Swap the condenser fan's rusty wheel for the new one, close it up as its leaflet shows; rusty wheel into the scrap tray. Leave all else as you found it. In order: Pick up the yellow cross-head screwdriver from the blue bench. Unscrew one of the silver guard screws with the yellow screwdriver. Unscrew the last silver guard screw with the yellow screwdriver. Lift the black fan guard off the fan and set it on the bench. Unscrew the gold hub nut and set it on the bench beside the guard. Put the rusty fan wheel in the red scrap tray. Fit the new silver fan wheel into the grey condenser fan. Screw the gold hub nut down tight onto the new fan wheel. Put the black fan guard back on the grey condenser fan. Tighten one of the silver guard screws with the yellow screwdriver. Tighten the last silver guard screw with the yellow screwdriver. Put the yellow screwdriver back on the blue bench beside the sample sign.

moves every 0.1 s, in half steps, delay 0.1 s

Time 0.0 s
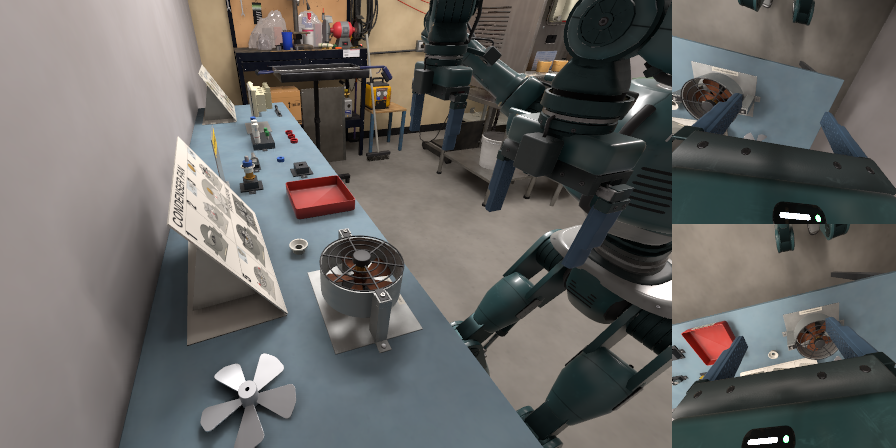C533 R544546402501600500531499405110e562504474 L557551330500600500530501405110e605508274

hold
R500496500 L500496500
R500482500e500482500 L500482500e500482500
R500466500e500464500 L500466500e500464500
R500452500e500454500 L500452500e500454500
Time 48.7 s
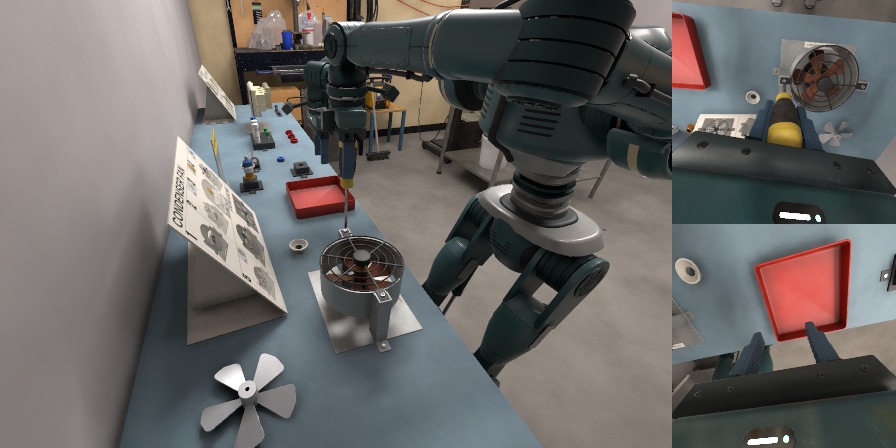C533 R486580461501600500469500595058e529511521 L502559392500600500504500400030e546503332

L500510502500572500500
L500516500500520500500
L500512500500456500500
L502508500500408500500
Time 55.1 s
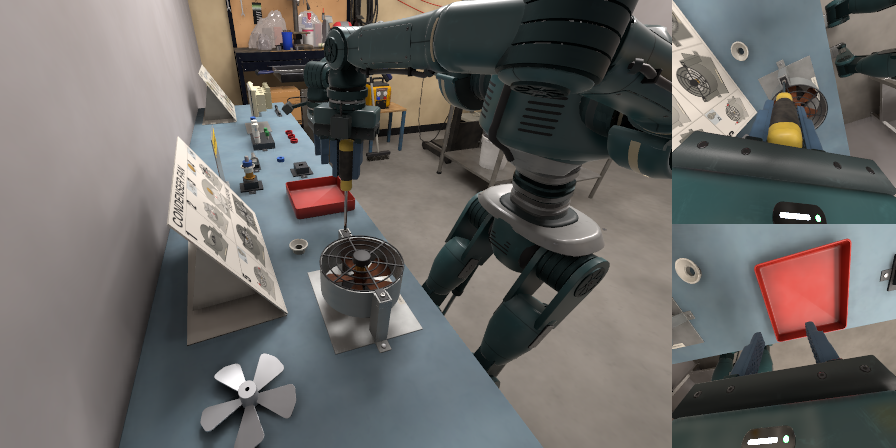C533 R486580462501600500469500595058e529511521 L502560392500600500598500478030e547500333

L502506502500378500500
L502506502500378500500
L500506500502378500500
L500506500502378500500e506476510
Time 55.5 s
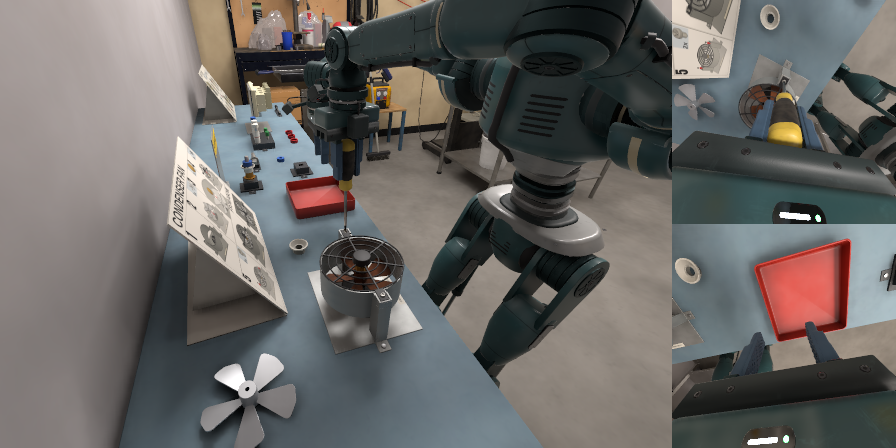C533 R486580462501600500469500595058e529511521 L502560392500600500580500560030e548495334

L502506502500376500500
L502506502498378502500
L502506502500376502500
L500506500500378500500
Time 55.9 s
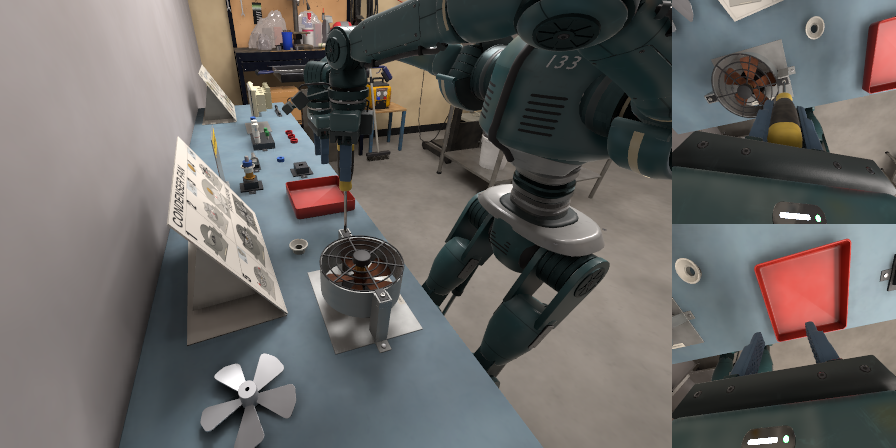C533 R486580462501600500469500595058e529511521 L502560392500600500505500600030e550490337

L500506502500378500500e510472522
L500506502500376500500
L502506502500376502500
L500506500500386500500
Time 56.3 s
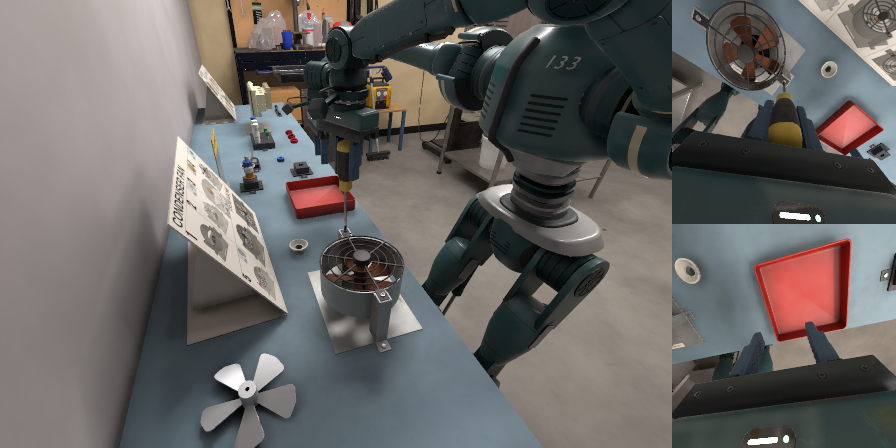C533 R486580462501600500469500595058e529511521 L502560392500600500427500568030e552485340

L500506500500426500500
hold
L502506500498494500500
hold
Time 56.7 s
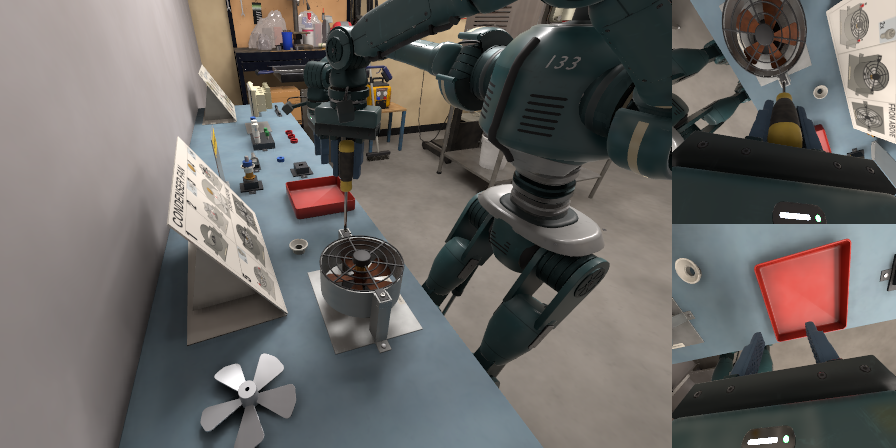C533 R486580462501600500469500595058e529511521 L502560392500600500405500531030e553481343

hold
L500496500
L500488500500508498500
L500486500500548498500
L500494500500592500500
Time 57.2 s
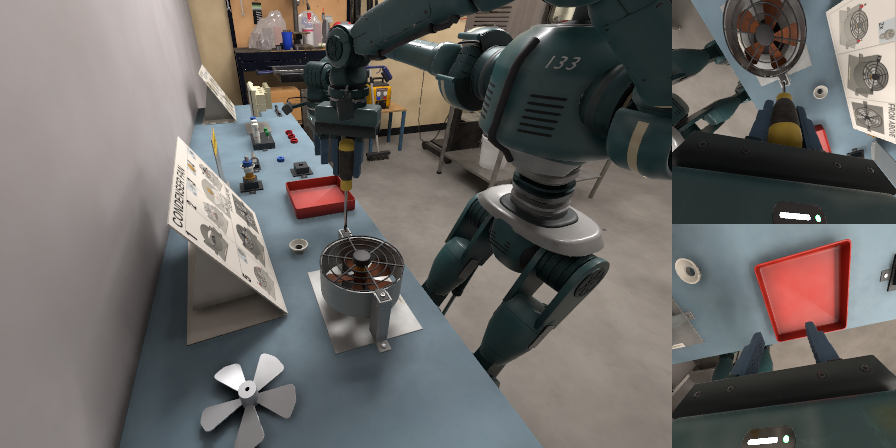C533 R486580462501600500469500595058e529511521 L502559392500600500405500533030e553481343

L500500498500614500500
L500500498500618498500
L500500500500622498500e490524482
L498500500500620500500
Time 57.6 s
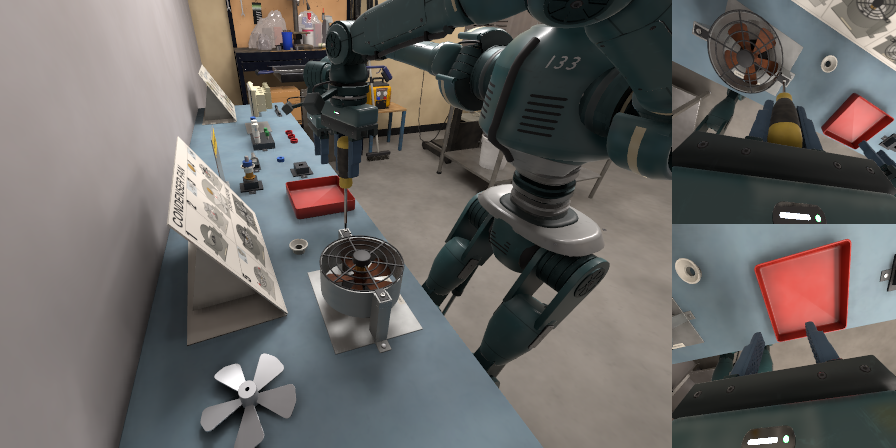C533 R486580461501600500469500595058e529511521 L502559392500600500453500588030e551486339

L500500500500620500500
L500500500500620498500
L500500500502620498500
L498500500502622498500
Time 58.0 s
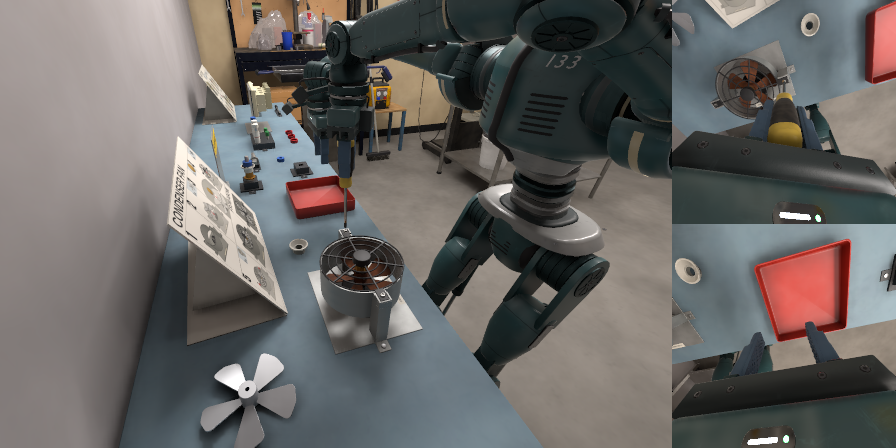C533 R486580462501600500469500595058e529511521 L502559392500600499536500593030e549491336

L500500500500620500500e496518492
L500500500500620500500
L500500500500620500500
L498498500500620498500
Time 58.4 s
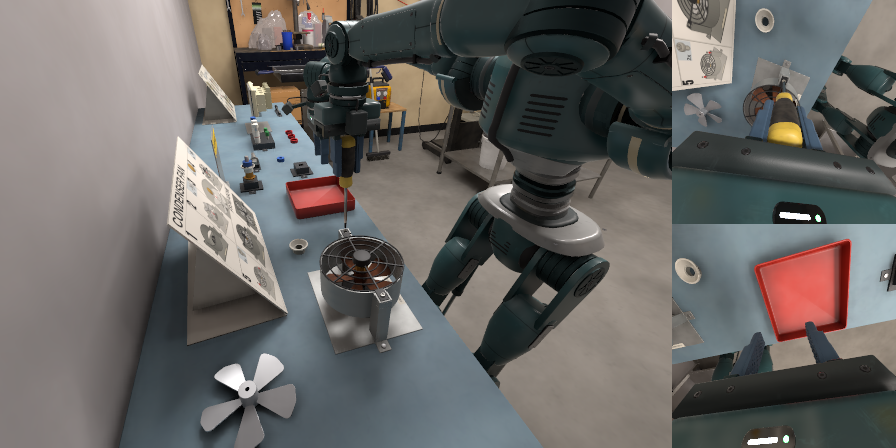C533 R486580462501600500469500595058e529511521 L502559392500600500595500532030e548496334

L498500500500622498500
L500500500500620498500
L500500500500620500500e496512498
L500498500500620500500
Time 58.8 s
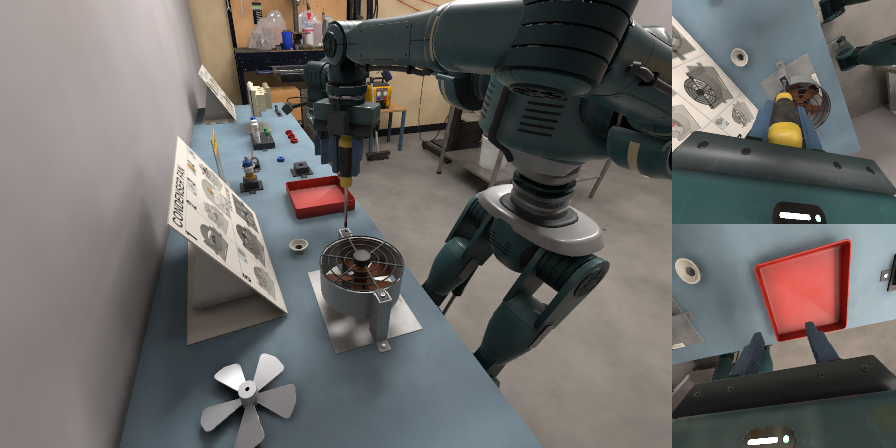C533 R486580462501600500469500595058e529511521 L502559392500600500585499448030e547501333

L500500502500620498500
L500500502500620498500
L500500502500622498500
L500502500500614498500
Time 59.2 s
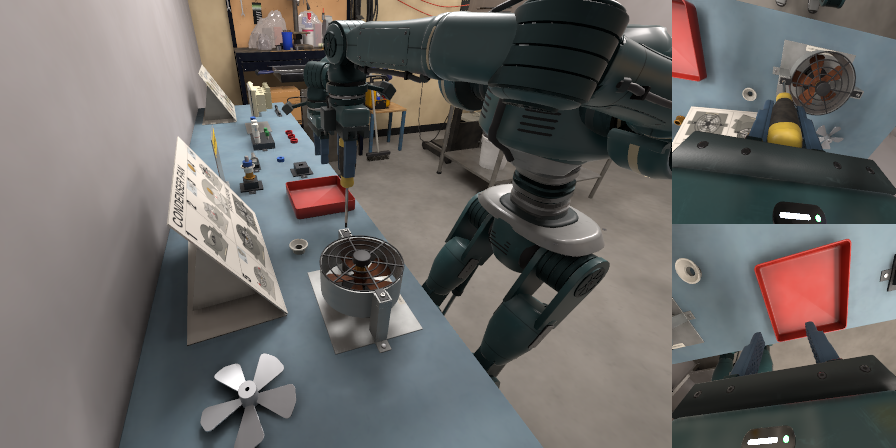C533 R486580462501600500469500595058e529511521 L502558392500600499515499401030e546504332

L500508500500572500500
L500514500500520500500
L500512500500458500500
L500508500500408500500e502490502
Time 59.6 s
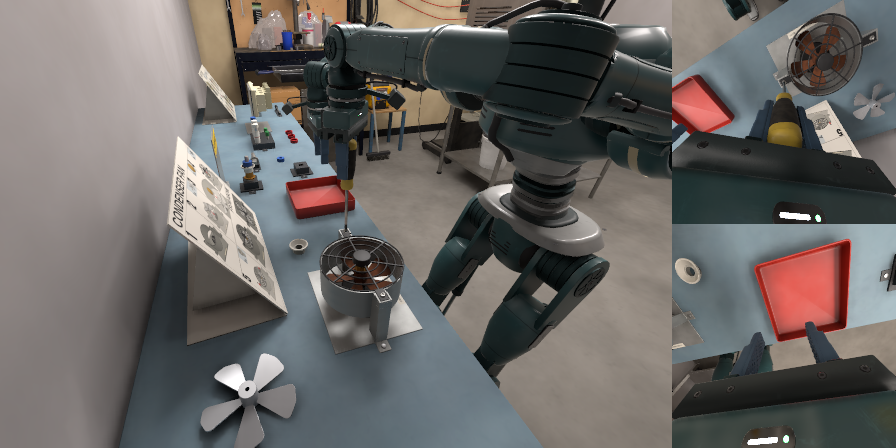C533 R486580462501600500469500595058e529511521 L502560392500600499464499407030e545507332

L502506500500382500500e504482502
L502506500500378500500
L502506500500378500500
L502506500500378500500
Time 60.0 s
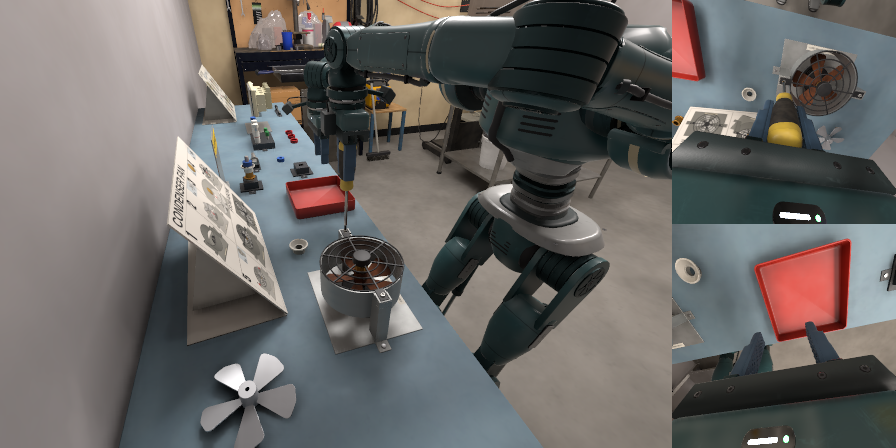C533 R486580462501600500469500595058e529511521 L502560392500600499536499407030e546504332

L502506500500376500500
L502506500502378500500e504482502
L502506500502378500500
L502506502500378500500
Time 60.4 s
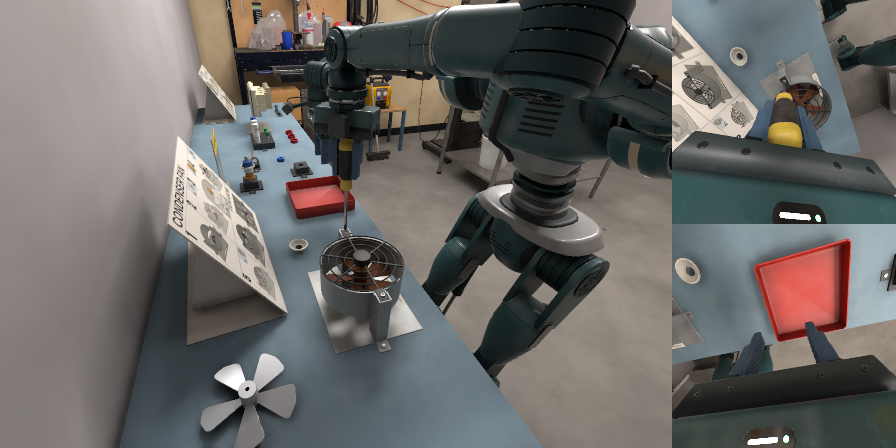C533 R486580462501600500469500595058e529511521 L502560392500600499595500468030e547500333

L502506502500380500500
L502506502500378500500
L502506502502378502500e508476506
L502506502500378502500
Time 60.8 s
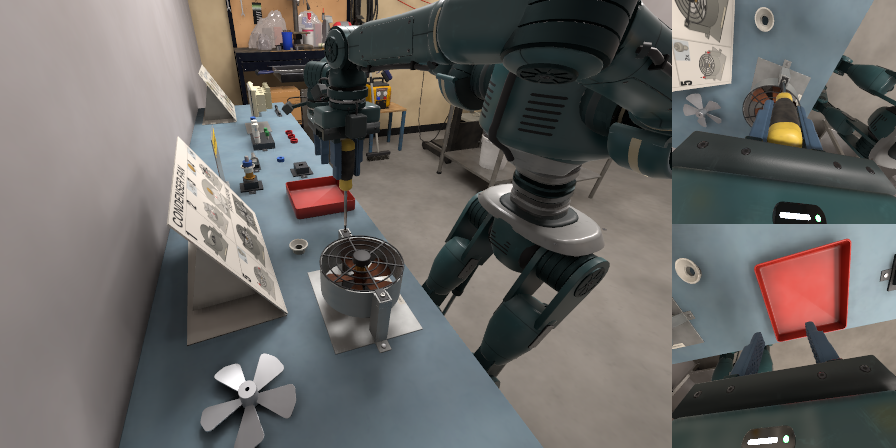C533 R486580462501600500469500595058e529511521 L502560392500600499586500551030e548497334

L500506502500376500500
L500506502500376500500
L500506500500378502500
L502506500500378502500e510470516
